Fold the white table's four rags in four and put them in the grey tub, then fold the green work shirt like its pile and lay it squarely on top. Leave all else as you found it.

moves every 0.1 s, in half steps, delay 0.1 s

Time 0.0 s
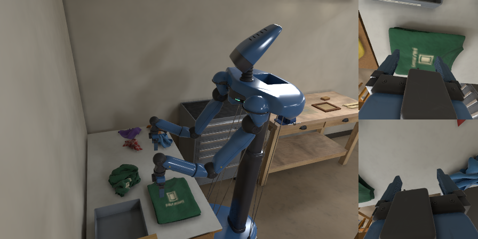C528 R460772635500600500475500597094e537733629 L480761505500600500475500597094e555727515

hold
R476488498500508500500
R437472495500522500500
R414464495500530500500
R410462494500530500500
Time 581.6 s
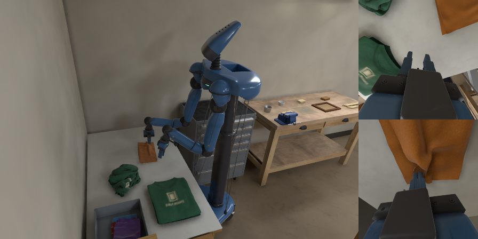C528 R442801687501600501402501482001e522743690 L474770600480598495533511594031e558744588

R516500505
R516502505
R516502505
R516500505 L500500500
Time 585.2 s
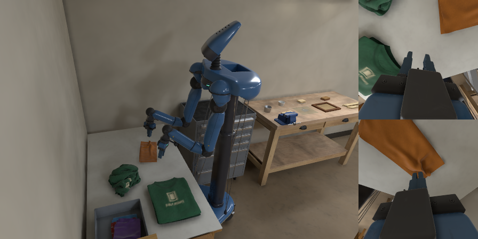C528 R444773674494600498412496547004e522743687 L474770600480598495533511594031e558744588

R499524527503466497500
R501528527503468497500
R500532526503468497500
R500536523503466497500
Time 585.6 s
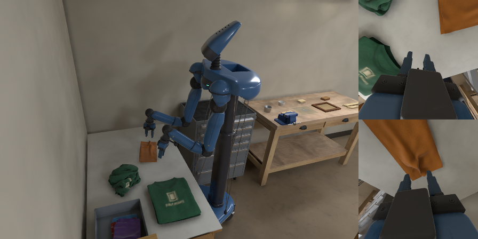C528 R444779681497600499403498523044e522743689 L474770600480598495533511594031e558744588

R500538523503466497500
R501542521503468497500
R502550520501472498500
R502552517500476500500
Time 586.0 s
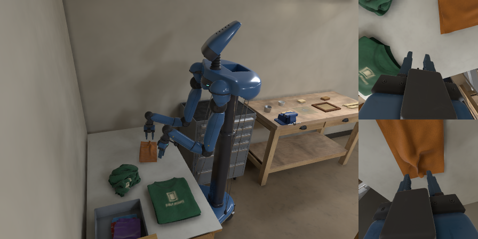C528 R444788685500600500400500498044e522743689 L474770600480598495533511594031e558744588

R502532510500484500500
R500510503
hold
hold
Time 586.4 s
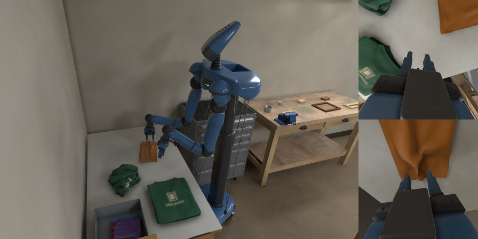C528 R444794687500600500401500488044e523743690 L474770600480598495533511594031e558744588

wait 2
R500512500
R499526502
R497530503
R497526500500502500500
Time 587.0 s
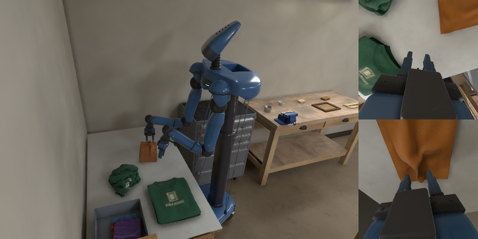C528 R444797687500600500401500488044e523743690 L474770600480598495533511594031e558744588

R497514500
R500504500
hold
hold
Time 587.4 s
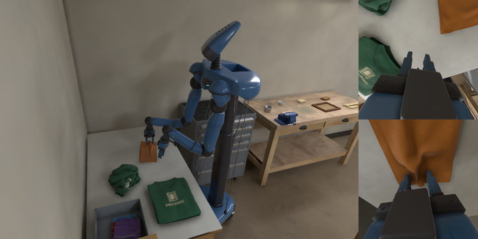C528 R443801687500600500401500489044e523743690 L474770600480598495533511594031e558744588

hold
R500502500
hold
R500502500
hold
hold
R500504500500500500530
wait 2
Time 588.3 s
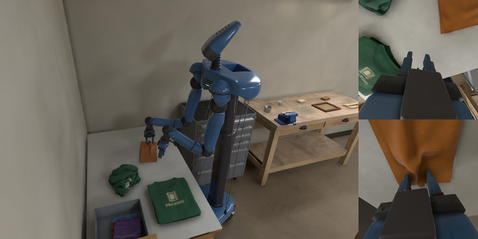C528 R443801687500600500401500489044e523743690 L475770600480598495533511594031e558744588

hold
hold
hold
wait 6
R504502501500500500508
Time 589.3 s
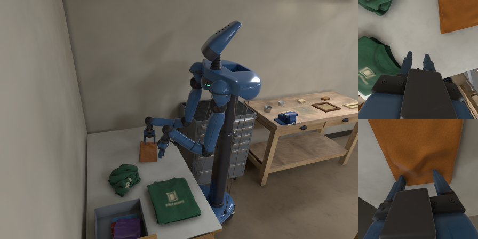C528 R443801687500600500401500489073e523743690 L475770600480598495533511594031e558744588

hold
R506504502
hold
R504502501
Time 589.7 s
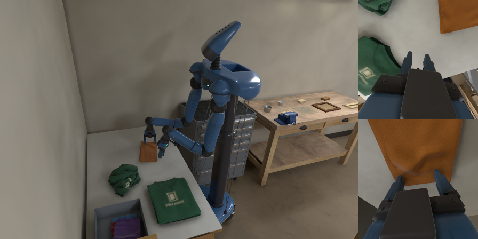C528 R444801688500600500401500489081e524743690 L474770600480598495533511594031e558744588

hold
hold
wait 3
R503486500
R503468500
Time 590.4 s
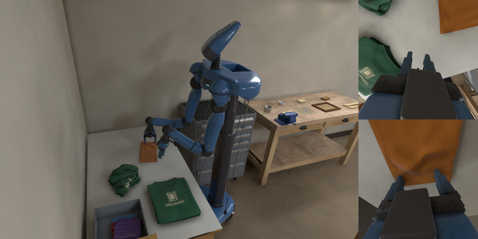C528 R444801688500600500401500489081e524743690 L474770600480598495533511594031e558744588

R502458501
R502460501
R500476500
R500492500500498500500
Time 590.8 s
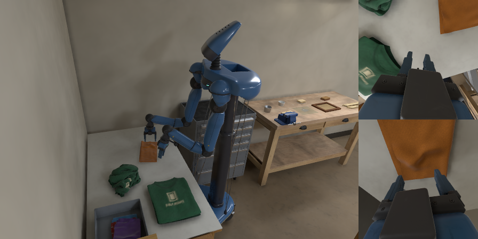C528 R445793688500600500401500489081e524743690 L474770600480598495533511594031e558744588

hold
hold
R499486489500514500494 L504494495501496498500
R500470477500528500500 L505490491503492500500
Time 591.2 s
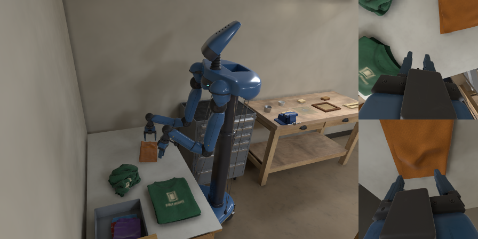C528 R445792688500600500401500488081e524743690 L474770600480598495533511594031e558744588

R500466472500532500500 L504488488502488501500
R500468472500530500500 L507488488502488501500
R499468473498530499494 L507488488503490500500
R499470473498532499500 L509490486503490500500
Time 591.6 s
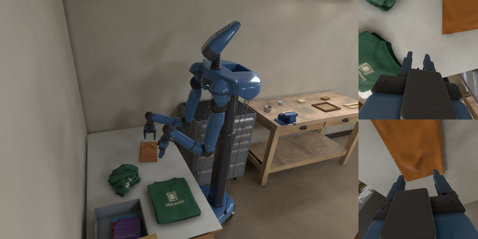C528 R444786682500600500401500511075e523743689 L476768598480598495526510596031e558744588

R498472470500532500494 L507490485502488501500
R500474469500530500500 L507490485502488501500
R501478470498530499494 L507492485503490500500
R500480469500530500500 L508492483501490498500
